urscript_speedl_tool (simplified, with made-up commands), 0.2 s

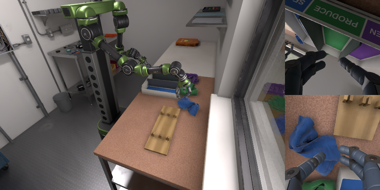R 255 654 905, -3 100 0, -99 -2 14, 26, tips 0 -22 146, 12 21 146, -12 21 146. L 44 630 1376, 66 57 -48, 33 36 87, 26, tips 0 22 146, 12 -21 146, -12 -21 147. Base. Camera 768, -4 57 82, 100 6 0

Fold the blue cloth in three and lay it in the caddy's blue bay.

right: speedl(in_tool([-0.028, -0.023, 0.125, 0.00, 0.00, 0.00]), a=5)
right: rq_move(202)
right: set_thumb([0.000, 0.000, 0.000])
right: set_index([0.000, 0.000, 0.000])
right: set_middle([0.000, 0.000, 0.000])
left: speedl(in_tool([0.000, 0.000, 0.000, 0.00, 0.00, 0.00]), a=5)
left: rq_move(204)
left: set_thumb([0.000, 0.000, 0.000])
left: set_index([0.000, 0.000, 0.000])
left: set_middle([0.000, 0.000, 0.000])
set_base([0.000, 0.000, 0.00])
